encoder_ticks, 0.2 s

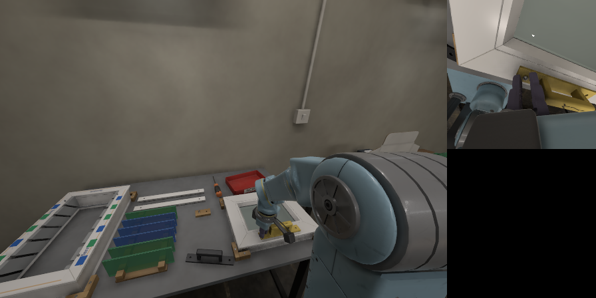R joints 8 1 -3 132 -14 53 -59, 365 -55 62, 1 0 -100, 56 -83 0, 13. Torso joints 354. Camera 30 165 557, 90 -20 -40, -22 -98 0
2134,2063,2017,3555,1892,2654,1377,13,354

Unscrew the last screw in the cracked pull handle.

2124,2066,2013,3551,1888,2655,1668,13,354
